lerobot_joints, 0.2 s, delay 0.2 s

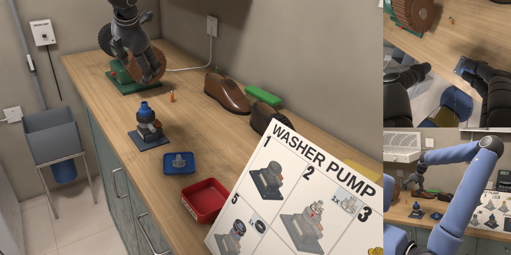R joints 149 23 -121 114 -30 31 -93, 655 116 231, 19 46 -87, 40 -84 -36, 67, tips 0 -45 176, 15 44 177, -15 44 177. Torso joints 471. Base. Camera 385 -710 559, 40 74 -53, 87 -49 -2
{"j1.pos": 149.0, "j2.pos": 22.9, "j3.pos": -121.3, "j4.pos": 114.3, "j5.pos": -30.3, "j6.pos": 31.0, "j7.pos": -92.8, "grip.pos": 44, "thumb_x.pos": 0.0, "thumb_y.pos": -45.4, "thumb_z.pos": 176.2, "index_x.pos": 15.2, "index_y.pos": 43.7, "index_z.pos": 177.5, "middle_x.pos": -15.2, "middle_y.pos": 43.7, "middle_z.pos": 177.5, "t1.pos": 471.0, "forward.pos": 0.0, "left.pos": 0.0, "turn_left.pos": 0.0}

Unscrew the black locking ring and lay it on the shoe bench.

{"j1.pos": 149.9, "j2.pos": 15.8, "j3.pos": -121.5, "j4.pos": 109.9, "j5.pos": -39.5, "j6.pos": 39.1, "j7.pos": -83.9, "grip.pos": 46, "thumb_x.pos": 0.0, "thumb_y.pos": -46.6, "thumb_z.pos": 176.3, "index_x.pos": 15.2, "index_y.pos": 45.5, "index_z.pos": 177.6, "middle_x.pos": -15.2, "middle_y.pos": 45.5, "middle_z.pos": 177.6, "t1.pos": 471.1, "forward.pos": 0.0, "left.pos": 0.0, "turn_left.pos": 0.0}
